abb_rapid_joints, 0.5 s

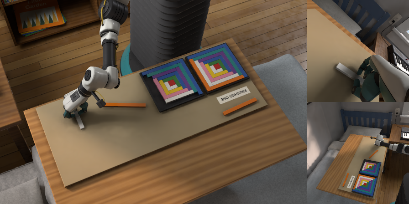R joints 26 47 46 6 -71 77, 365 -744 16, 0 0 -100, -15 -99 0, 4, tips 18 32 107, 18 59 108, 7 43 66, -9 40 58, -21 40 53. Torso joints 347. Base. Camera 1207 -1008 1563, -40 31 -86, 55 83 4
MoveAbsJ [26.5,46.5,46.1,5.5,-70.6,76.7], vmax, fine, tool0;
g_MoveTo 4.0;
Set_thumb [17.8,32.3,106.7];
Set_index [18.4,59.2,108.3];
Set_middle [6.6,43.5,65.9];
Set_ring [-9.4,40.3,57.9];
Set_little [-21.1,39.6,52.8];
Set_torso [346.9];
Set_base [0.0,0.0,0.0];

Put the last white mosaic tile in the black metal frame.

MoveAbsJ [19.0,48.9,64.5,9.5,-83.4,81.8], vmax, fine, tool0;
g_MoveTo 0.0;
Set_thumb [17.9,37.9,103.3];
Set_index [19.6,52.1,104.8];
Set_middle [6.6,44.5,62.8];
Set_ring [-10.4,41.7,56.2];
Set_little [-21.0,40.5,51.3];
Set_base [0.0,0.1,0.0];
